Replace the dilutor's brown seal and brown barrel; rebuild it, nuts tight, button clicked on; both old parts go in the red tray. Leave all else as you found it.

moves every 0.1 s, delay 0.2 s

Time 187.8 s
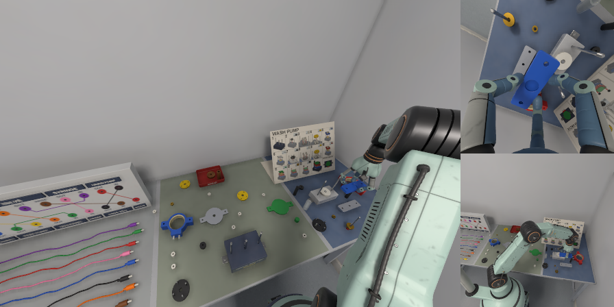C540 R634632361500600500469500595043t500467647i524514646m476514646e583535299

R472494520
R483504513
R493511505
R498509501
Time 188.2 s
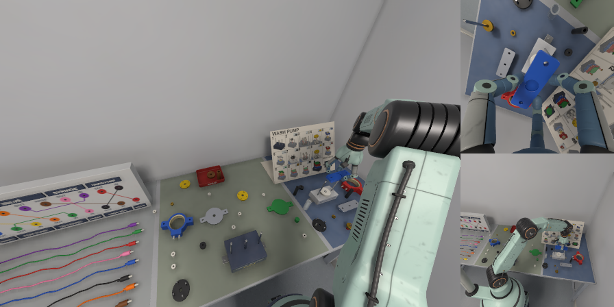C540 R622628368500600500469500595044t500467647i525514646m476514646e578534301

hold
hold
hold
R500501500499500499500
R500503501498500499500
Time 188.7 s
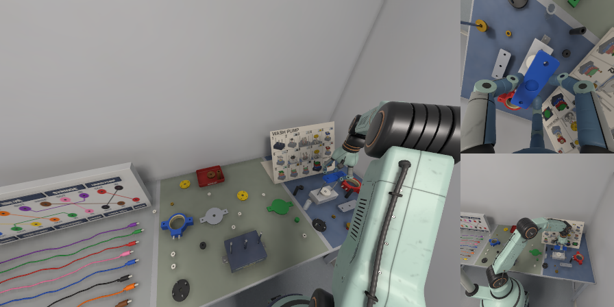C540 R621631369500600500469500595044t500467647i524514646m476514646e578535302

R499504501
R499504500
R500504500
R500504500
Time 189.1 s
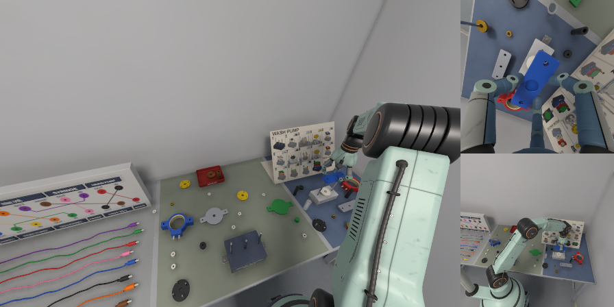C540 R621633369501600498469502595044t500467647i524514646m476514646e578536303

R500504500
R500504500
hold
hold
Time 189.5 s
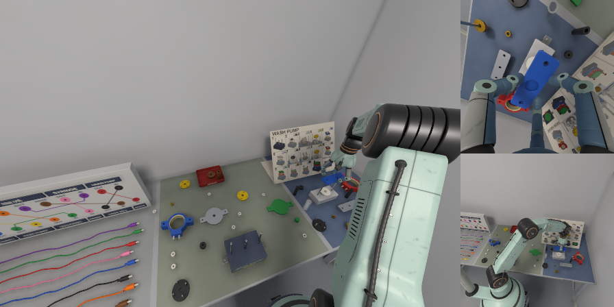C540 R621634369500600498469502595044t500467647i524514646m476514646e578536304

R500502500
R500510500
R500520500
R500527500
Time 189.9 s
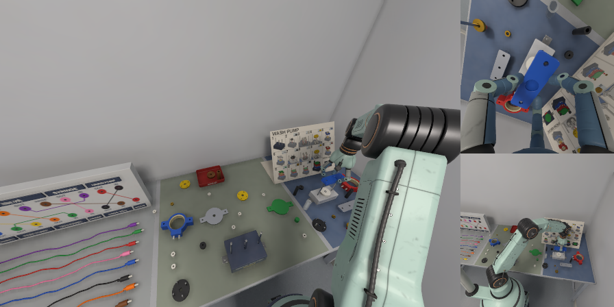C540 R621636369501600499469502595044t500467647i524514646m476514646e579537304

R500531500
R500532499
R500530499
R499524500
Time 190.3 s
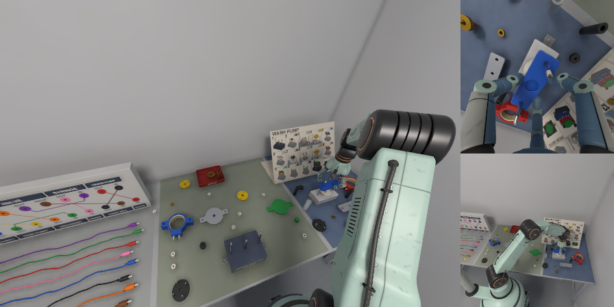C540 R621649369500600498469502595044t500467647i524514646m476514646e581542308

R499516500
R500508500
hold
hold
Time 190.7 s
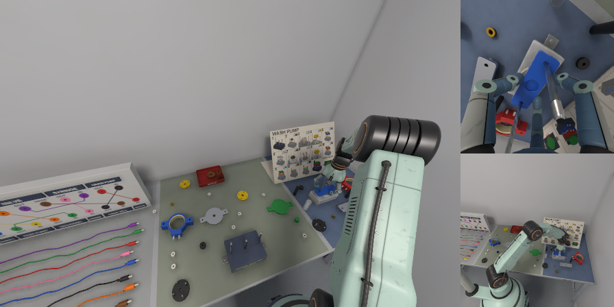C540 R621657369500600498469502595044t500467647i524514646m476514646e582545310

Rt500508498i498495499m502495499
Rt500503500i499498500m501498500
Rt500499500i501501500m499501500
Rt500497500i503502500m497502500
R500501500t500495500i505502500m495502500
Rt500492499i510505500m489505500
Rt500495499i508504500m492504500
Rt500499499
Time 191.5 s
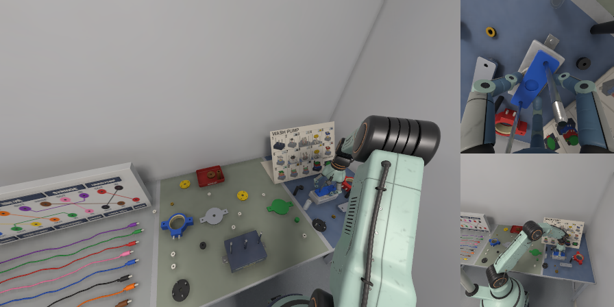C540 R621657369501600498469502595052t500462647i528516646m472516646e582545310

hold
hold
R500485500t500505500i495497500m505497500
R499469500t500511500i490494500m510494500
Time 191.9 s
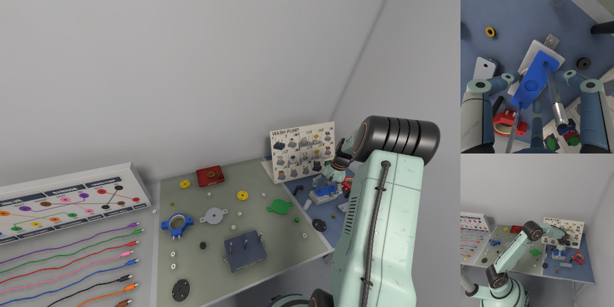C540 R621657369501600498469502595064t500460646i535520646m466520646e582545310

R496456500t500511500i490494500m510494500
R491451500t500511500i490495500m509495500
R481450501t500502499i497498499m503498499
R471457502500500500500t500505498i492496497m508496497
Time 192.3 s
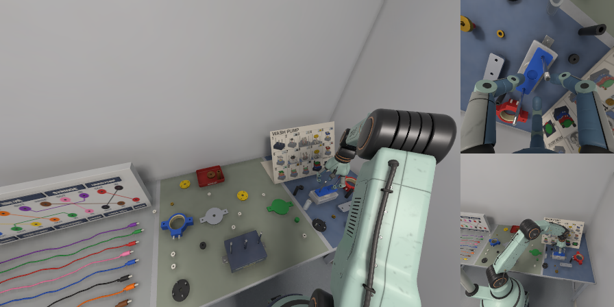C540 R619640369501600499469501595042t500471646i525514646m475514646e578537305

R459474502t500501500i499499500m501499500
R451493502t500504500i496498499m505498499
R451513502500500501500t500506499i494496498m506496498
R458528502t500499501i501500501m500500501
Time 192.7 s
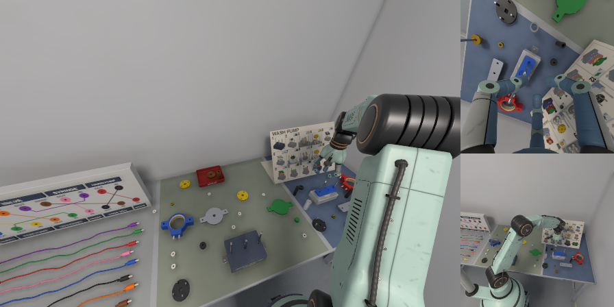C540 R603628370501600499470501595033t500474646i521512645m479512645e568529300

R468540501501500501500t500501500i497498500m503498500
R478545500t500499501i502501502m498501502
R488538500t500500501i503502501m497502501
R495526500t500499501
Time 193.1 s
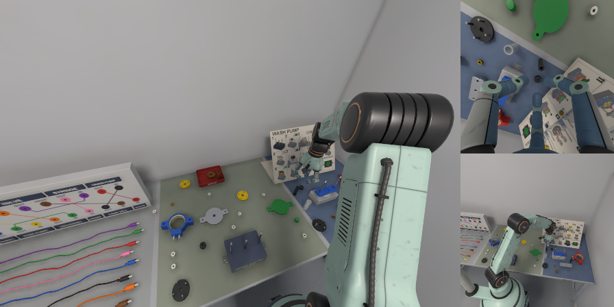C540 R588644370500600500470500595027t500476646i518510645m483510645e563532304

R499513500
R500505500
hold
hold
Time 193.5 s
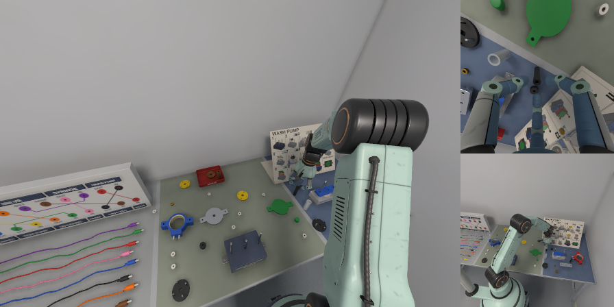C540 R587651370500600500470500595033t500476647i521512646m479512646e564534306

R500507500t500505500i496498500m504498500
R500515499
R500517499500499500500t500505500m504498500
R501514500t500505500i496498500m504498500
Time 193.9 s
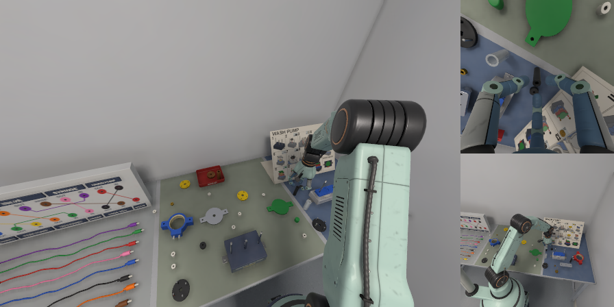C540 R587653370500600500470500595030t500478647i520512646m480512646e564535307

R500508500t500505500i496498500m504498500
Rt500505500i496498500m504498500
Rt500505500i496498500m504497500
Rt500505500i496498500m504497500
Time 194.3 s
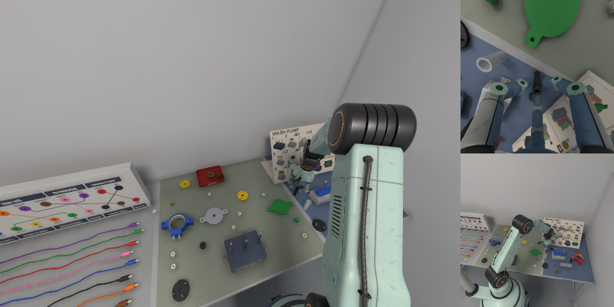C540 R587658370500600500469500595018t500485647i515509646m485509646e565538310

Rt500505500i496498500m504497500
Rt500500499i496497500m500500499
Rt500503498i496498498m505497497
Rt500507496i493496495m509495495
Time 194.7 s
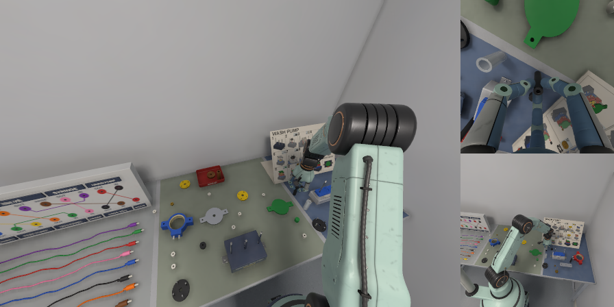C540 R587658370500600500469500595012t500488648i513508647m487508648e565538310

hold
hold
R501487500m508494496
R503472499
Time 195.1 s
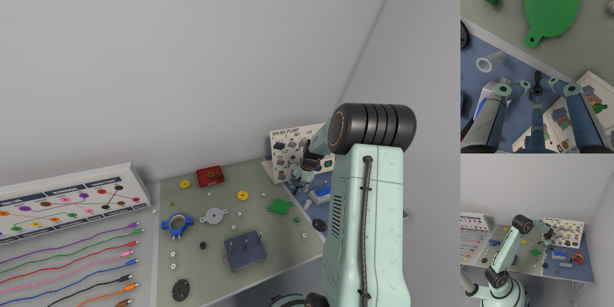C540 R587658370500600500469500595011t500488646i512507646m488508646e565538310

R509460497
R515455495
R521454494
R525456493t500507497i492496497m510493495
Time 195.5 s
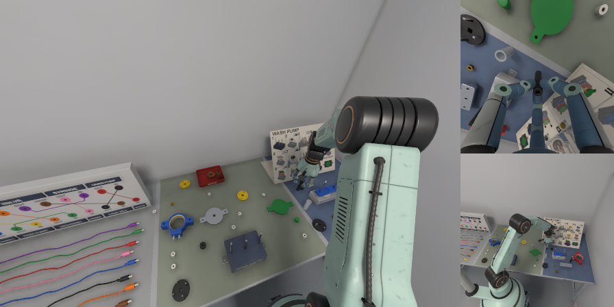C540 R590643369500600500469500595011t500488646i512507646m488508647e564531302

R529458492t500508496i491496496m511493494
R532460491t500509496m511492494
R532468491i490495495
R529478492
